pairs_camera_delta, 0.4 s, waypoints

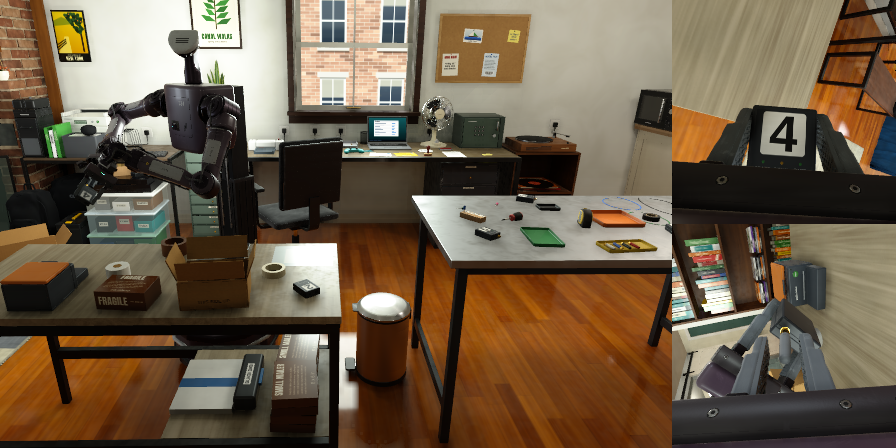R -955 -164 1803, 7 62 -78, -2 78 62, 26. L -935 -100 1733, -52 84 -17, -70 -53 -48, 54. Base. Camera 710, 1 -94 -34

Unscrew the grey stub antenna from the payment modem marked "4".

R: position x=+1 y=-1 z=+0 | L: position x=+0 y=+0 z=+0 grip=-10 | base forward=+0 left=+0 turn_left=+0.0
